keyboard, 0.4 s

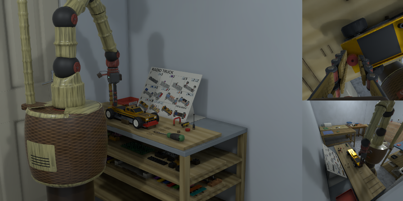R -222 590 2309, 1 100 -1, 34 -1 -94, 24. Camera 697, 0 25 97, 100 1 0

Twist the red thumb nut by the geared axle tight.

> r1 e48 x3
